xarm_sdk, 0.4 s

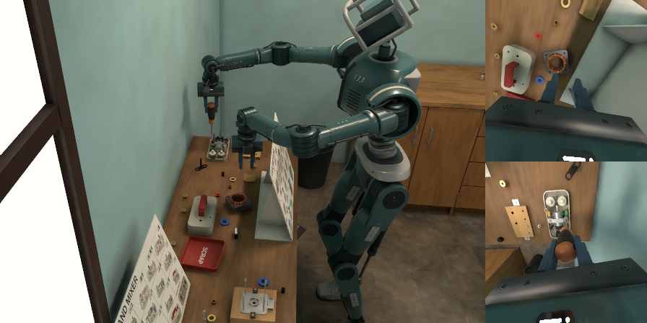R 615 -329 210, -1 -2 -100, 100 1 -1, 31. L 497 56 183, 0 -1 -100, -100 -1 0, 30. Base. Camera 654 1619 1275, -8 -82 -56, -100 8 2
right.set_servo_cartesian([615.1, -329.1, 210.5, -179.6, 1.0, 90.8])
right.set_gripper_position(238)
left.set_servo_cartesian([496.8, 55.9, 182.6, 180.0, -0.7, -89.4])
left.set_gripper_position(232)
base.move(0.0, 0.0, 0.0)

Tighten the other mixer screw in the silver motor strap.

right.set_servo_cartesian([617.9, -328.5, 211.3, -179.0, 0.2, 145.3])
right.set_gripper_position(0)
left.set_servo_cartesian([496.7, 56.0, 182.4, 180.0, -0.7, -89.4])
